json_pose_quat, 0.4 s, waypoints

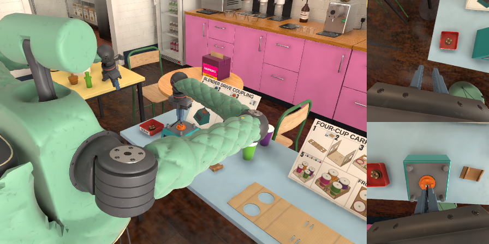R 772 210 185, 0 0 -100, 14 -99 0, 4. L 654 556 312, 28 14 -95, -17 -97 -20, 24. Base. Camera -211 -656 946, 65 56 -51, 65 -76 -1
{"right": {"position": [0.772, 0.210, 0.185], "rotation": [0.001, 0.997, 0.071, 0.001], "gripper": 0.004}, "left": {"position": [0.654, 0.556, 0.312], "rotation": [0.086, -0.982, 0.097, -0.137], "gripper": 0.024}, "base": [0.000, 0.000, 0.000]}

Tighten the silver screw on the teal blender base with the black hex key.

{"right": {"position": [0.776, 0.207, 0.185], "rotation": [-0.001, 0.863, 0.505, -0.001], "gripper": 0.000}}
